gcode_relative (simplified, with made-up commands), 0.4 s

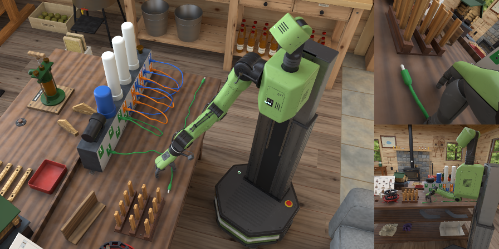R 494 -303 814, 1 -3 -100, 90 -44 2, 52, tips 13 -2 125, 15 86 127, 6 44 71, -10 40 64. Base. Camera 1197 396 2345, -50 -40 -76, -63 78 0

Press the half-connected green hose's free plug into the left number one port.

G91 G1 X-0.1 Y0.0 Z0.4 A0.0 B0.0 C0.0 S26.4
M100 (thumb) -1.0 0.3 -1.0
M100 (middle) 0.0 0.1 -4.1
M100 (ring) 0.0 0.1 -3.9
